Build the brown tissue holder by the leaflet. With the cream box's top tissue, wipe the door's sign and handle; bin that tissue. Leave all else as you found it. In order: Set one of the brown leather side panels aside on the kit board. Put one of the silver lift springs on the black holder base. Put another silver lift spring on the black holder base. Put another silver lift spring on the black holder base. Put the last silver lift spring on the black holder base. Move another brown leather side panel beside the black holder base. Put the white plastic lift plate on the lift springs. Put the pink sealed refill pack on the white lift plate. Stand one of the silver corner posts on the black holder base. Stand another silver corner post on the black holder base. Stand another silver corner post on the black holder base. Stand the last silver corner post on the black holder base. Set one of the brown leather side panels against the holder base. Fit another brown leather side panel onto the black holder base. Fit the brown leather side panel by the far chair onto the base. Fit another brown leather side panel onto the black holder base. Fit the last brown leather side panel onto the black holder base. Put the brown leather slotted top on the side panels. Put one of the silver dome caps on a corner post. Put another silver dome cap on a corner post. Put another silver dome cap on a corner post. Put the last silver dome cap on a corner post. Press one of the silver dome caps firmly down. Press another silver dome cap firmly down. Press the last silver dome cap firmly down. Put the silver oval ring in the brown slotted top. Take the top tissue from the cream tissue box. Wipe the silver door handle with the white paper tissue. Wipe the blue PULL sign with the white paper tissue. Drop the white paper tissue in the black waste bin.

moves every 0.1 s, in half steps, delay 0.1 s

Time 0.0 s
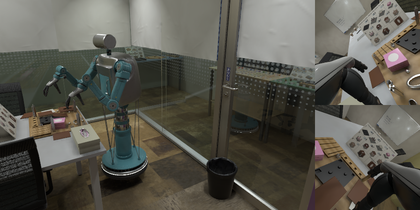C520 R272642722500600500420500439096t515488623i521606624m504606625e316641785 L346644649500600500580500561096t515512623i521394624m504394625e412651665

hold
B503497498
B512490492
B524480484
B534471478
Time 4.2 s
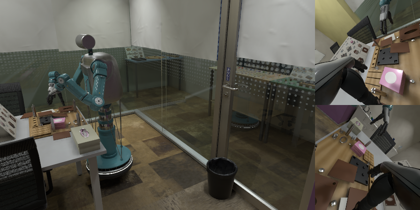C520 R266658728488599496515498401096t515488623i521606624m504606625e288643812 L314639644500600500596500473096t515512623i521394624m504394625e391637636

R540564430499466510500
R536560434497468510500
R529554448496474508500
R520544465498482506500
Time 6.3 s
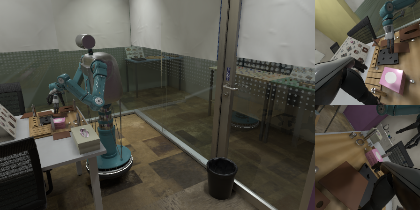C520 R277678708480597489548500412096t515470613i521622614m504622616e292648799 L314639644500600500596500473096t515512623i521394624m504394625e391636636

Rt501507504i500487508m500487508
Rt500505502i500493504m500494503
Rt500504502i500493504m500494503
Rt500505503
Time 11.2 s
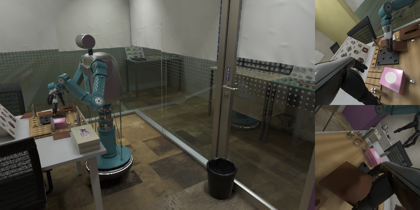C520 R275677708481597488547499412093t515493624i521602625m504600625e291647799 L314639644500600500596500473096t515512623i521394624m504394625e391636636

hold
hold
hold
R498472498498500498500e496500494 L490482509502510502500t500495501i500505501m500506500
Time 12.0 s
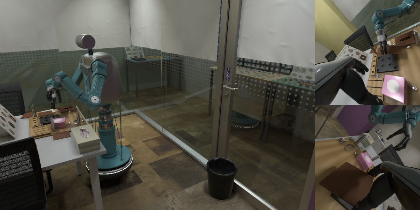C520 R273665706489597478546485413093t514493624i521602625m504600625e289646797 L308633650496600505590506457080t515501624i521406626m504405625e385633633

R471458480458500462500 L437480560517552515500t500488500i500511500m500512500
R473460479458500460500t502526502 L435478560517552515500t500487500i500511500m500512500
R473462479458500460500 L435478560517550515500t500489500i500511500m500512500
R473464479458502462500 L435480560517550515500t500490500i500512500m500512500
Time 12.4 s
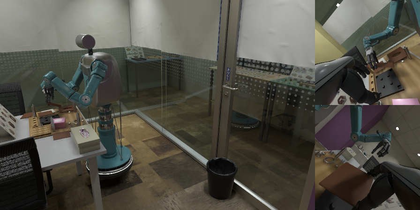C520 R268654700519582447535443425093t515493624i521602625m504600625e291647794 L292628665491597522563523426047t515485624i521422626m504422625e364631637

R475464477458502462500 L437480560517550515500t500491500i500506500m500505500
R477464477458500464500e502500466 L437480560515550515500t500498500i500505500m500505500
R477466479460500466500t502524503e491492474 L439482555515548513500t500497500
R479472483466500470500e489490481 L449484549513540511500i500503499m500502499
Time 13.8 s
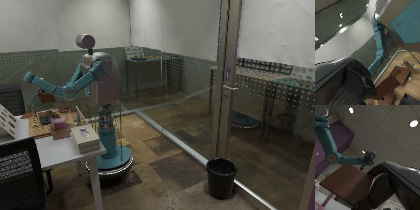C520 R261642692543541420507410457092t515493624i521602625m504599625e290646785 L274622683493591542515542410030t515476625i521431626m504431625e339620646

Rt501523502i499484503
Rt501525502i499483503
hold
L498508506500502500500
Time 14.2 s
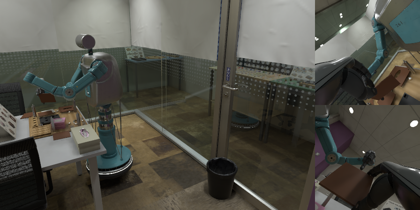C520 R261642692543541420507410457093t515493624i521602625m504599626e290646785 L274622683493591542515542410030t515476625i521431626m504431625e339620646

L497522516498506502500e504502498
L497534522498506504500e506506498
L497534520e506510502
L499530516500502502500
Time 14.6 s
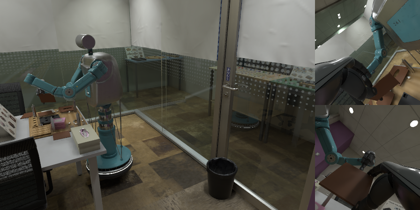C520 R261642692543541420507410457093t515493624i521602625m504599626e290646785 L273627686493591541511542410030t515476625i521431626m504431625e340622646

Rt501524502 L499528512
L498520508
hold
L500502502
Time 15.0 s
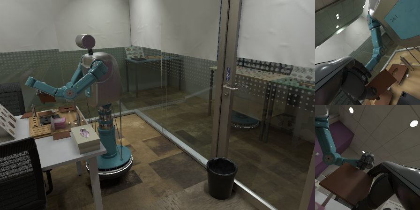C520 R261642692543541420507410457093t515493624i521602625m504599626e290646785 L273632688493591541510542410030t515476625i521431626m504431625e341623647

Rt501523503m500495500
hold
Lt500494500i500506500m500505500
hold
Rt502525502 Lt500494500i500506500m500505500
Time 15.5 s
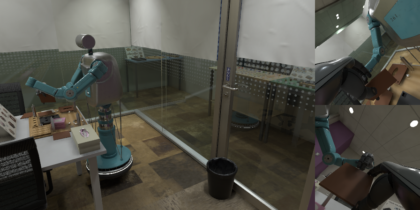C520 R261642692543541420507410457093t515493624i521602625m504599626e290646785 L273632688493591541510542410028t515475625i521432626m504431625e341624648

Lt500495500i500506500m500505500
Lt500495500i500506500m500505500
Lt500495500i500507500m500505500
Rt501523502 Lt500495500i500507500m500505500
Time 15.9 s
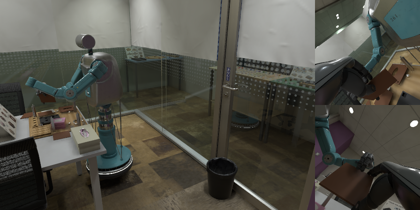C520 R261642692543541420507410457093t516493624i521602625m504599626e290646785 L273632688493591541510542410013t515468625i521440626m504438625e341624648

Lt500495500i500507500m500505500
Rt501522502 Lt500495500i500506499m500505500
Ri498484503 Lt500499500m500505500
Rt501521503 Li500503499m500505500
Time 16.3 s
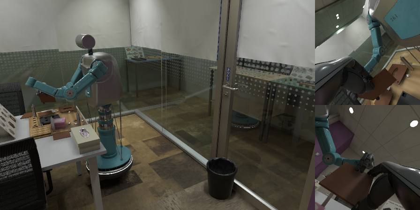C520 R261642692543541420507410457093t515493624i521602625m504599626e290646785 L273632688493591541510542410002t515464625i521447626m504445625e341624648

Lt500491497i499507498m500501499
Rt500520503m501496501 Lt501482494i499511496m500502498
Lt502477491i498515494m500504497
Rt500523502i500483503m501495500 Lm500505497
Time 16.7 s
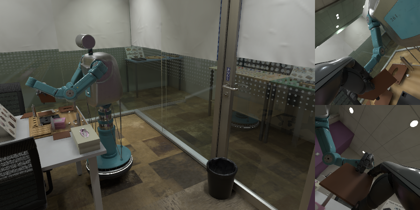C520 R261642692543541420507410457093t515492624i520602625m504599626e290646785 L273632688493591541510542410000t515463625i521448626m504447625e341624648

Rt501512502i500492502m500497500 Li499515493
Rt501500500i500499500m500500499 Li501516493
Rt501499500i500501500m500501500 Lt504479492
Rt501498500i500501500m500502500
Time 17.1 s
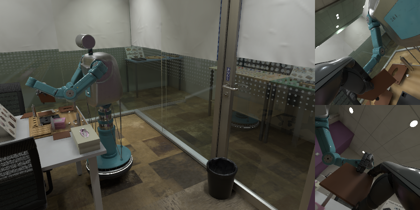C520 R261642692543541419506410457094t515492624i520602625m504600626e290646785 L273632688493591541510542410000t513462624i517448626m504447624e341624648

Ri500502500m500503501
Rt500498499i500502499m500503500
Rt500493497i500508496m500509498
Rt500490495i501511494m500511495
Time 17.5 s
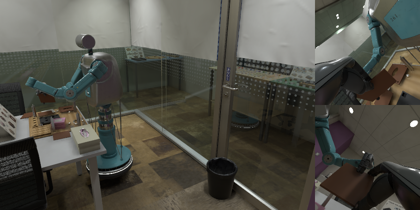C520 R261642692543541420507410457096t516490624i520605624m504603626e290646785 L273632688493591541510542410000t513462624i517448626m504447624e341624648

Rt500492496i501508496
Ri500503498
hold
hold
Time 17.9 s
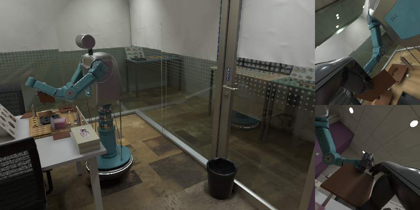C520 R261642692543541420507410457096t516480619i521614620m504614621e290646785 L273632688493591541510542410000t513462624i517448626m504447624e341624648

hold
hold
hold
Li503517493m501504498
hold
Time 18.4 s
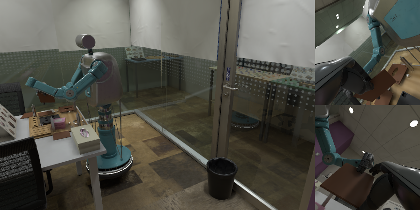C520 R261642692543541420507410457096t515480619i521613620m504614621e290646785 L273632688493591541510542410000t513462624i517448626m504447624e341624648

hold
R489488523 L501492484496496498500
R476476545502500500500 L504490464492492496500
R477466557510504501500 L507508438488488495500
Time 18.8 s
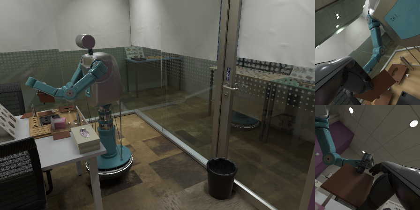C520 R261641694543541420507410457096t515480619i521613620m504614621e289646786 L273632687493591540512541409000t513462624i517449626m505447624e341623647

R485464559520510503500 L509532415484484493500
R492480567534516506500 L511544405480482493500
R494500576544522508500 L511546403480482493500
R496510580549524509500 L511546405480482493500
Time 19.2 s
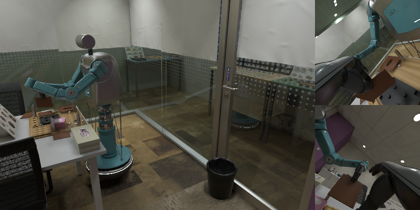C520 R257636707536554424505418444096t515480619i521613620m504614621e287645801 L275637671494596529523529407000t513462624i517449626m505447624e346621640

R496510580551524509500 L511546403480480493500
R496510578551524509500 L511548403480480493500
R496512576550524507500 L511548405479482491500
R496514576552524507500 L509548409480482493500
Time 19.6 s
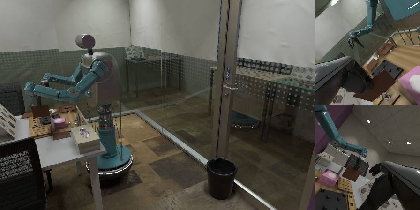C520 R255639725519581445498444417096t515480619i521613620m504614621e286636824 L277647649496599514537515408000t513462624i517449626m505447624e351620635

R496514576553524509500 L507550415480484493500
R496514574551524509500 L507554442486488495500
R496514570548524507500 L502552470
R493512560540520506500 L501534490
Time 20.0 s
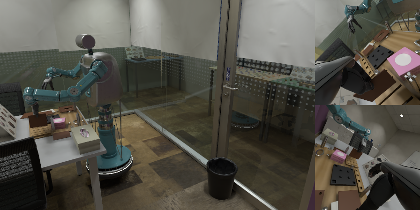C520 R254642742505597477484478404096t515480619i521613620m504614621e283623838 L279658632500600501548501412000t513462624i517449626m505447624e353618633

R495508546530514504500 L500512498498500500500
R497504526518508503500 L500502502
hold
hold
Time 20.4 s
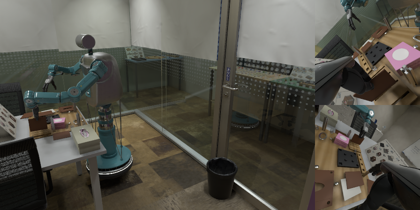C520 R252644753500600499473499404096t515480619i521613620m504614621e281616842 L280662631500600500548500412000t513462624i517449626m505447624e353619633

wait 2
L500498500
R502502500
hold
R502500500
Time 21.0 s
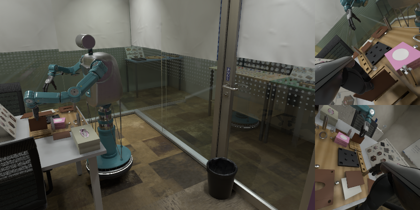C520 R253645753500600500473500404096t515480619i521613620m504614621e281616841 L280662631500600500548500412000t513462624i517449626m505447624e353619633

hold
hold
L502508502504496498500
L502516504508494498500
L502520504506496498500
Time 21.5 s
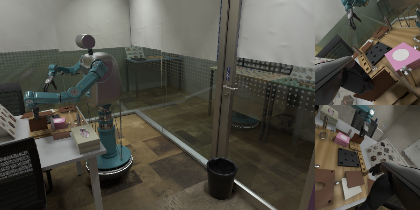C520 R253645753500600500473500404096t515480619i521613620m504614621e281616841 L280664631501600503550502414000t513462624i517449626m505447624e353620634

L500518502
L500512500
hold
hold
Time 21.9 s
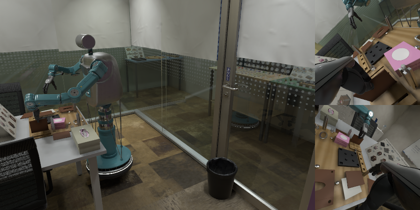C520 R253645753500600500473500404096t515480619i521613620m504614621e281616841 L280666632502600504551502414000t513462624i517449626m505447624e353620634

hold
L500508500
L500514500
hold
L500504500
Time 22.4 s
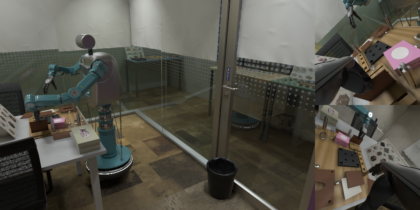C520 R253645753500600500473500404096t515480619i521613620m504614621e281616841 L280668632502600504551502414000t513462624i517449626m505447624e353621635

hold
hold
Lt503483494i503514494m500503499
Lt501494499i501505499m500501500
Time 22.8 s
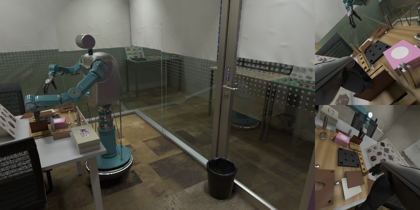C520 R253645753500600500473500404096t515480619i521613620m504614621e281616841 L280669632502600503551502414000t514462625i518449626m505447625e353621635

Lt500501500i499499500m500499500
Lt499501500
Lt500501499i499497500m500498499
Lt500501499i499495500m500497500
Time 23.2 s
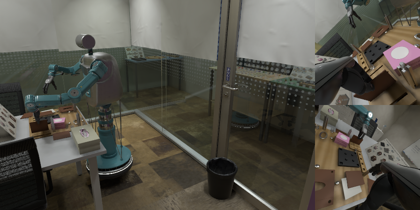C520 R253645753500600500473500404096t515480619i521613620m504614621e281616841 L280669632502600503551502414003t513465625i517449625m505446624e353621635

Lt501504499i499495498m500494500
Lt502510499i500481499m500488501
Lt502508500i502483499m500491501
Lt501504500i502489500
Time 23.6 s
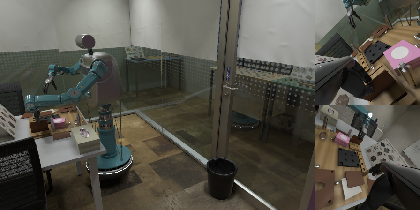C520 R253645753500600500473500404096t515480619i521613620m504614621e281616841 L280669632502600503551502414018t514471624i517439624m504437625e353621635

Li502498501m500499500
Lt500499500i502501501
hold
Li502501500
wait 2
L500468502500498500500
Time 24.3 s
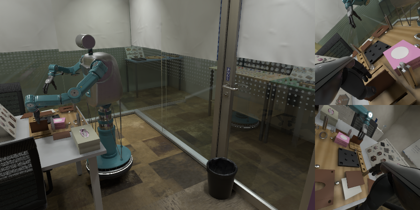C520 R253645753500600500473500404096t515480619i521613620m504614621e281616841 L280669632502600503551502414024t515473624i521434626m504434625e353621635

L498442506500490500500
L493448516500472500500
L488474529500452500500
L484498537500442500500
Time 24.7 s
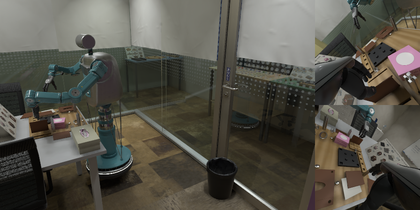C520 R253645753500600500473500404096t515480619i521613620m504614621e281616841 L279660633501600503559502419024t515473624i521434625m504434625e356621633

L482516539498438500500
L482528539498438500500e535536510
L482530539500438500500
L484530539500440500500
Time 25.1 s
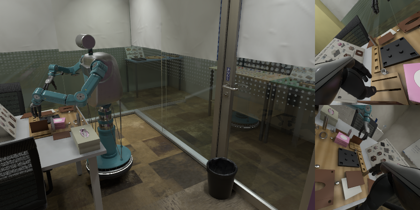C520 R253645753500600500473500404096t515480619i521613620m504614621e281616841 L276662641501600502588500452024t515473624i521434625m504434625e364629634

L484530539500440500500
L482532539498438500500
L482532537498438500500
L482530537498438500500
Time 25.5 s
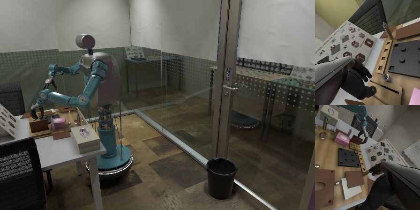C520 R253645753500600500473500404096t515480619i521613620m504614621e281616841 L272669649500600502600500495024t515473624i521434625m504434625e366636641

L484530537498442500500
L488530531498452500500
L491528521498464500500
L495518512498480500500
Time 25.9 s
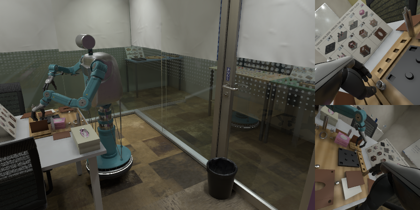C520 R253645753500600500473500404096t515480619i521613620m504614621e281616841 L269675657500600501594500535024t515473624i521434625m504434625e362643652

hold
hold
hold
hold
hold
